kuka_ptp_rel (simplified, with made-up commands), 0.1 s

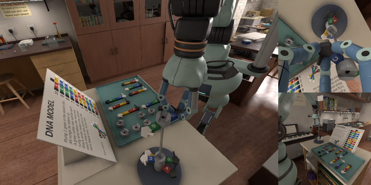R joints -17 22 84 -3 60 11, 516 157 267, 6 3 -100, 99 11 7, 18, tips 0 -15 146, 16 11 147, -13 9 146. Torso joints 215. Base. Camera 754 290 520, -51 -62 -60, -75 66 -5

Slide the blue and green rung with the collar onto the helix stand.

PTP_REL {A1 0.02, A2 0.14, A3 0.28, A4 0.00, A5 -0.42, A6 0.00}
GRIP(3.3)
